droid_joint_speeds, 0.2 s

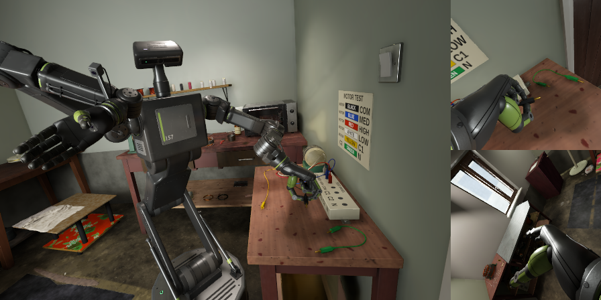R joints -21 133 29 139 -119 110 47, 409 -402 401, 89 -44 -14, -46 -84 -28, 96, tips 15 -12 123, 21 106 124, 4 106 125, -13 107 122, -28 104 102. L joints 56 36 -70 102 19 -85 96, 566 167 62, 22 -11 -97, -84 -53 -13, 2, tips 18 -34 106, 18 -58 108, 6 -44 67, -10 -41 59, -22 -41 54. Torso joints 400. Base. Camera 908 -408 449, -76 59 -27, 64 76 -13

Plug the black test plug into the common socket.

[0.00, 0.00, 0.00, 0.00, 0.00, 0.00, 0.00, 0.00, 0.000, 0.000, 0.000, 0.000, 0.000, 0.000, 0.000, 0.000, 0.000, 0.000, 0.000, 0.000, 0.000, 0.000, 0.000, 0.33, 0.24, -0.23, 0.04, 0.16, -0.12, -0.90, 1.00, 0.000, 0.000, 0.000, 0.000, 0.000, 0.000, 0.000, 0.000, 0.000, 0.000, 0.000, 0.000, 0.000, 0.000, 0.000, -0.001, 0.000, 0.000, 0.00]
